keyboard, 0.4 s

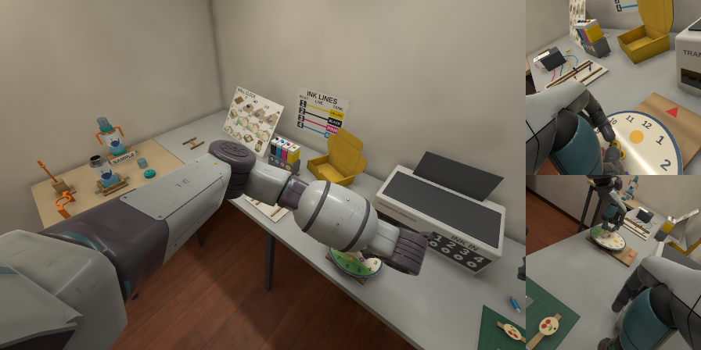R 740 581 234, -8 99 -9, -84 -2 55, 27, tips 22 25 153, 22 90 155, 9 54 93. L 318 654 378, 16 98 9, 46 0 -89, 2, tips 25 -41 134, 27 -71 136, 9 -55 84. Base. Camera 718, 0 66 75, 100 0 0

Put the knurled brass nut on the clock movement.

L> f10 x1
